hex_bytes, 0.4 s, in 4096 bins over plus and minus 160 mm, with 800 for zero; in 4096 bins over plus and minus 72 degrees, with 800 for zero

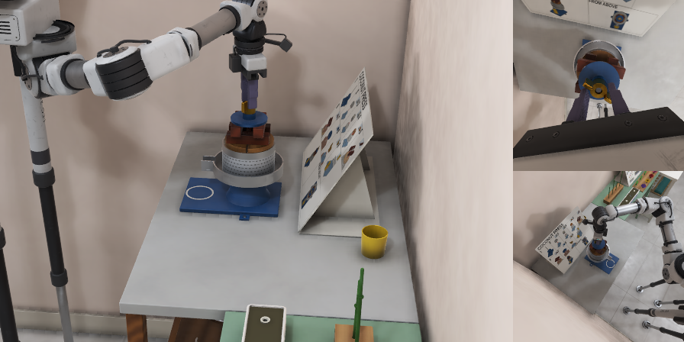R -6 691 1661, 1 100 1, 32 0 -95, 36. Base. Camera 961, 1 47 88, 100 -2 0

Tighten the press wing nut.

7FB7F58227FC803A30AD2800800800
